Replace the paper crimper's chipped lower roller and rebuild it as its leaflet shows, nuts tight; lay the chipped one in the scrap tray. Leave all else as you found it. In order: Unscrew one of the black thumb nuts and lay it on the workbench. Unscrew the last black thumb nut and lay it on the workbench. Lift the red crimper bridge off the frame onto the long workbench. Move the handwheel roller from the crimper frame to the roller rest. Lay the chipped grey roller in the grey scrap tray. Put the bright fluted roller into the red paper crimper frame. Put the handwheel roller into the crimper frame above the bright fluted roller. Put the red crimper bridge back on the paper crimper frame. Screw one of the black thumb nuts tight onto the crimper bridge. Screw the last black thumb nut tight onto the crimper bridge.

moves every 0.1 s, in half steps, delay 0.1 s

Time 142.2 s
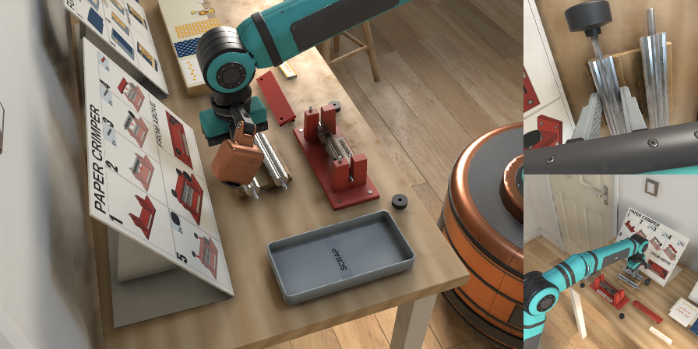C545 R478682435500600500594500533025

hold
hold
R503498501500500500514
R503498501500500500511
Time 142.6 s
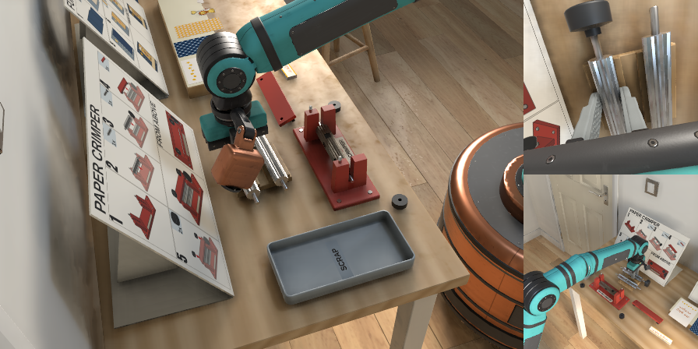C545 R478683435500600500594500533025

hold
hold
R502488499
R502466499
R507438500
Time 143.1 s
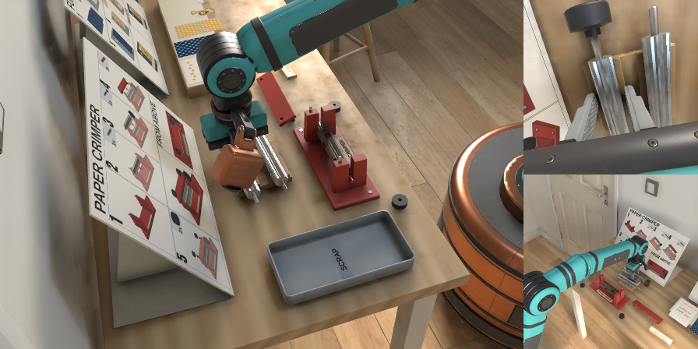C545 R478683435500600500594500533036

R520412502498500501500
R544406504489498504500
R574412503472496512500
R603428505458494515500
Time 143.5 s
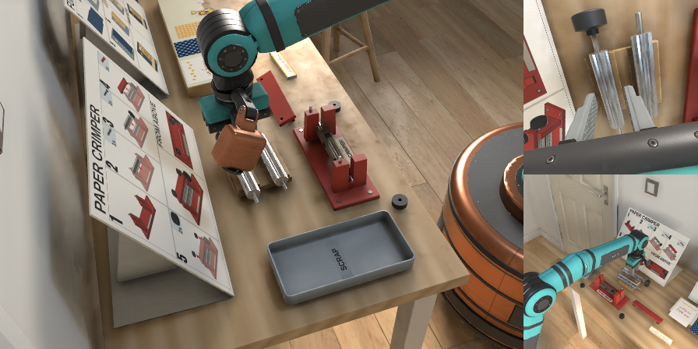C545 R480671435499600498594501533036

R621446505450494518500
R629468506448494519500
R631488506448494521500
R631510506449494520504
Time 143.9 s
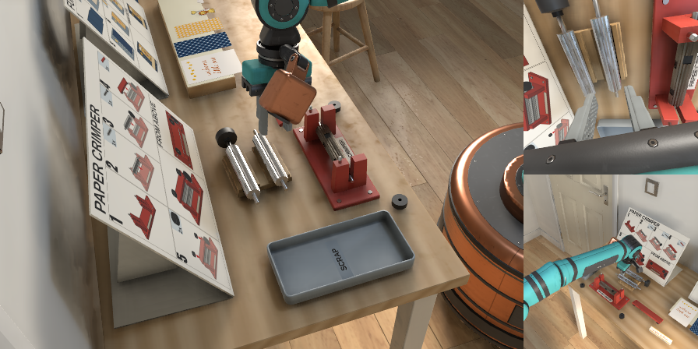C545 R498661436490596473592519534036

R628528508452496521500
R612542506457496518500
R589546506464496514497
R559546502474496511500
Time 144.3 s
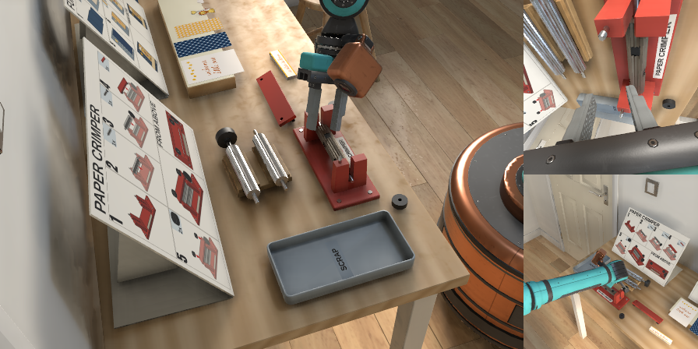C545 R520665437480582446587540528040

R528544500
R505542497
R490540494
R485538495
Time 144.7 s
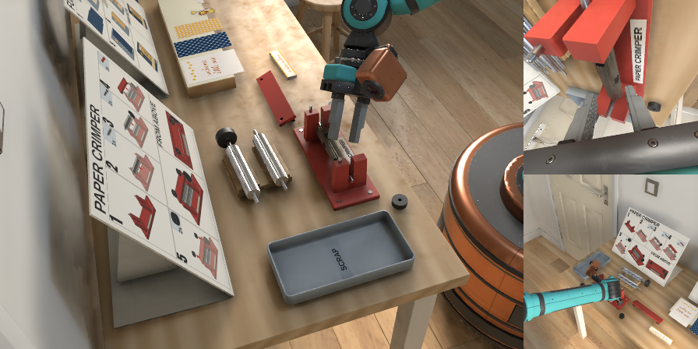C545 R526673437477574437585547524037

R483536494
R486528496
R494516497
R499504498498500501477
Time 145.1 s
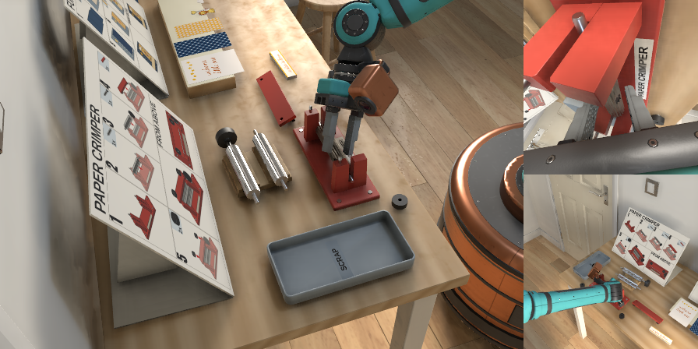C545 R524679436477574437585547524037

hold
hold
hold
R503490501
R503470501
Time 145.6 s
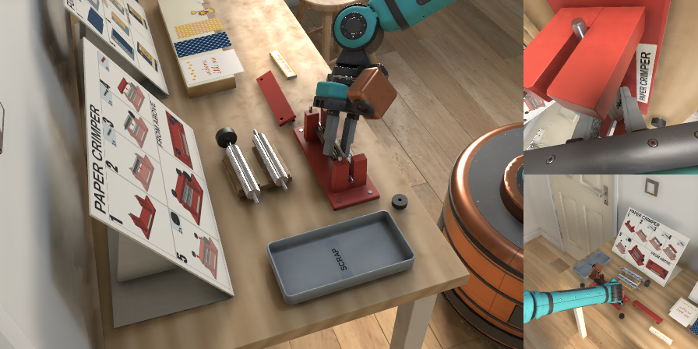C545 R523680436477574437585547524025

R503448501
R503430501
R503428501
R503434501
